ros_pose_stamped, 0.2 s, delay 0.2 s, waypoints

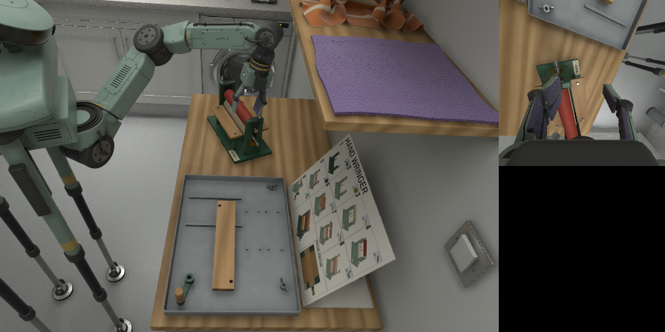R 719 8 245, -21 3 -98, -98 4 21, 70. Base. Camera 371 -829 890, 29 64 -71, 93 -35 7
pose: {position: {x: 0.7189, y: 0.0075, z: 0.2452}, orientation: {x: 0.688, y: -0.718, z: -0.083, w: 0.066}}
gripper: {position: 0.0701}
base: {forward: 0.0000, left: 0.0000, turn_left: 0.000}

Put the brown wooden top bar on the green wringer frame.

pose: {position: {x: 0.6810, y: -0.0368, z: 0.2202}, orientation: {x: 0.673, y: -0.734, z: -0.073, w: 0.058}}
base: {forward: 0.0004, left: -0.0005, turn_left: 0.001}
